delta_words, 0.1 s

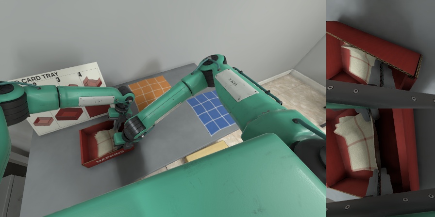R -214 630 240, -52 85 -5, 79 50 35, 4. L -256 628 343, -37 86 -36, 79 49 36, 4. Base. Head -19 53. Camera 1520, 0 80 60, 100 0 0

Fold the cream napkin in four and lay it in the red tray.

R right 1 up 1 open 15 L up 1 away 1 tipaway 0 open 15 B500500500 E499500
